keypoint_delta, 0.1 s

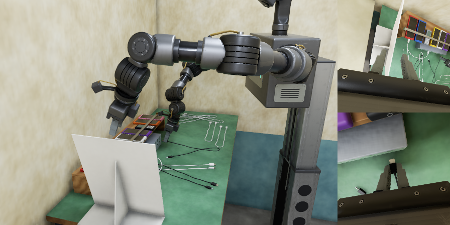R -17 683 1493, -30 95 8, 27 0 96, 15. L -166 330 814, -33 87 35, 27 -27 92, 35. Base. Camera 732, 0 33 94, 100 0 0

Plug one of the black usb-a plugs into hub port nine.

R498507499503500515495500486 L500500500 B500500500
